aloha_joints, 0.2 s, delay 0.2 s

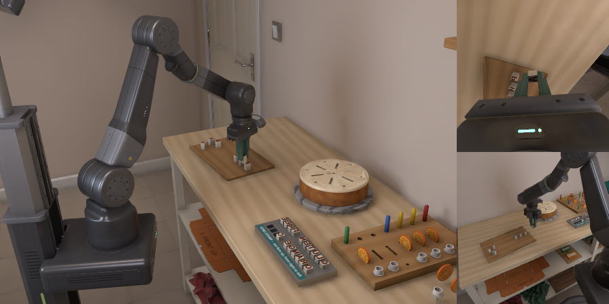R joints -43 38 84 0 57 -92, 473 303 97, 0 1 -100, -70 -71 -1, 19. Torso joints 466. Base. Camera 340 -1179 802, 5 91 -42, 100 -7 -4
[-0.759, 0.668, 1.465, 0.006, 1.001, -1.606, 0.17, 0.466, 0.000, 0.000, 0.000]

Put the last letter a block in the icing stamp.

[-0.549, 0.597, 1.600, -0.005, 0.942, -1.641, 0.11, 0.466, 0.000, 0.000, 0.000]
